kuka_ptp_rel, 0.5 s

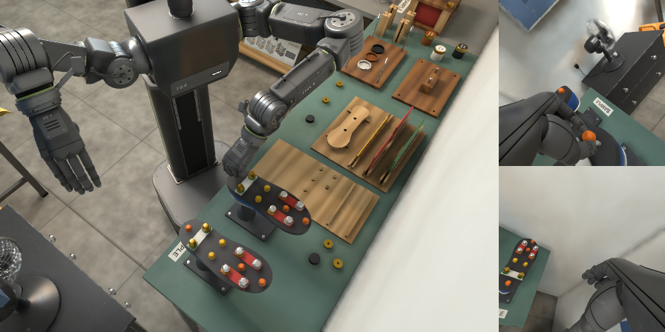R joints 6 122 24 101 -65 75 -157, 434 -368 476, 0 0 -100, 100 0 0, 81, tips 13 -10 103, 18 89 104, 3 90 105, -11 90 102, -24 88 86. L joints 107 24 -104 108 101 -42 4, 437 -66 215, -1 0 -100, -22 98 1, 4, tips 14 -27 104, 13 -50 106, 5 -37 56, -8 -35 50, -18 -34 45. Torso joints 665. Base. Camera 891 -315 1015, -47 30 -83, 52 85 2

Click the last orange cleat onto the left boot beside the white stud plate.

L: PTP_REL {A1 -0.01, A2 0.31, A3 0.06, A4 0.13, A5 0.11, A6 -0.11, A7 -0.22}
L: GRIP(0.0)
